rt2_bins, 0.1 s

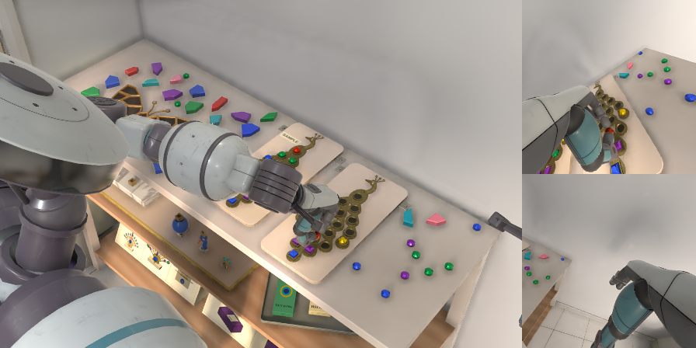R 719 -380 264, 0 0 -100, 100 0 0, 119, tips 21 -14 152, 30 130 154, 6 130 155. L 653 80 44, 0 1 -100, -98 -18 0, 3, tips 24 -39 134, 27 -71 136, 9 -55 80. Base. Camera 2 -543 1083, 45 56 -69, 77 -63 -1

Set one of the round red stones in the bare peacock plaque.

0 128 128 128 128 128 128 0 128 128 128 128 128 128 128 128 128 129 134 126 128 128 126 255 128 128 128 128 128 128 128 128 128 128 128 128
